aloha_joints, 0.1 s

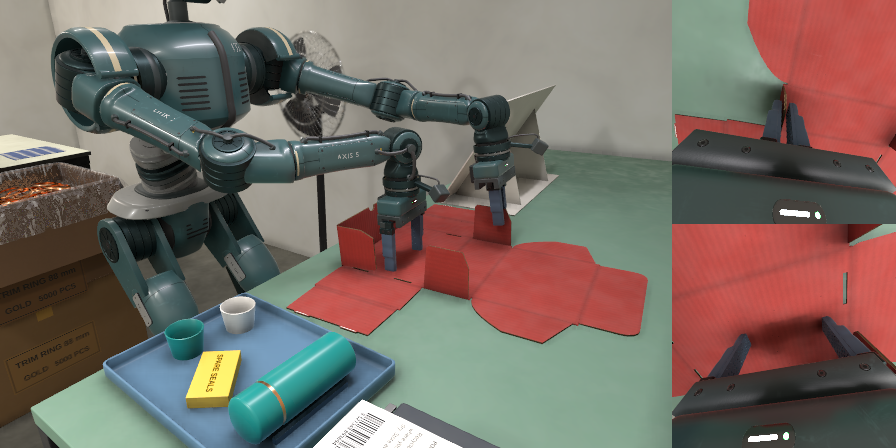R joints 65 -9 -71 53 55 -90 54, 516 82 15, 6 0 -100, 5 -100 0, 100. L joints 71 28 -67 57 63 -82 28, 637 251 59, 19 0 -98, 4 -100 1, 9. Torso joints 331. Base. Camera 934 -671 401, -57 74 -35, 80 60 -3
[1.232, 0.495, -1.163, 0.996, 1.108, -1.431, 0.482, 0.08, 1.138, -0.156, -1.247, 0.920, 0.951, -1.564, 0.951, 0.91, 0.331, 0.000, 0.000, 0.000]

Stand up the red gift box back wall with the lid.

[1.233, 0.491, -1.163, 0.987, 1.108, -1.429, 0.478, 0.05, 1.121, -0.151, -1.250, 0.913, 0.950, -1.536, 0.942, 0.91, 0.330, 0.000, 0.000, 0.000]
